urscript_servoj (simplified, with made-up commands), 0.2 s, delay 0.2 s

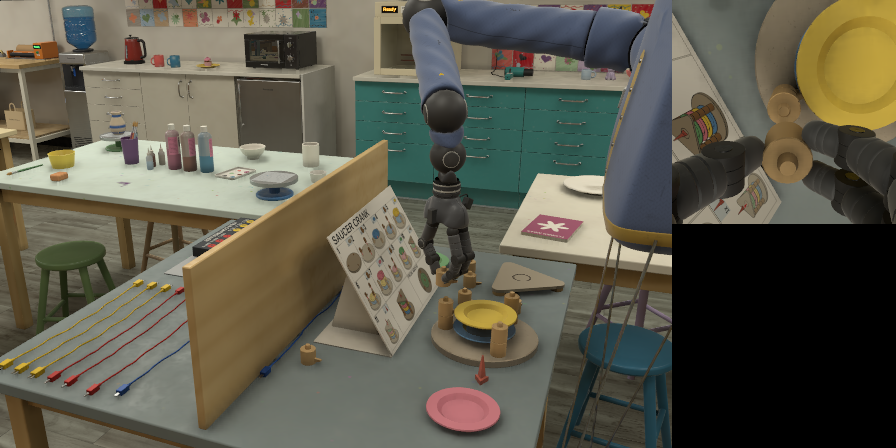R joints 99 9 -114 125 -67 -5 56, 495 72 168, 0 0 -100, -84 54 -1, 24, tips 0 -24 176, 15 21 177, -15 23 178. Torso joints 784. Base. Camera 229 1478 786, 33 -88 -34, -94 -34 -2
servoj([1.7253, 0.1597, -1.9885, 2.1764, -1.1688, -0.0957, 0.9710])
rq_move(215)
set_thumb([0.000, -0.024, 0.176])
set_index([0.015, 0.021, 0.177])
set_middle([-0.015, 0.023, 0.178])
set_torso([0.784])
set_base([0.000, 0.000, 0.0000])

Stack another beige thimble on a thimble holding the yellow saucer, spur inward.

servoj([1.6933, 0.1953, -2.0239, 2.1876, -1.1260, -0.1475, 0.9355])
rq_move(241)
set_thumb([0.000, -0.017, 0.174])
set_index([0.015, 0.017, 0.176])
set_middle([-0.015, 0.016, 0.176])
set_torso([0.781])
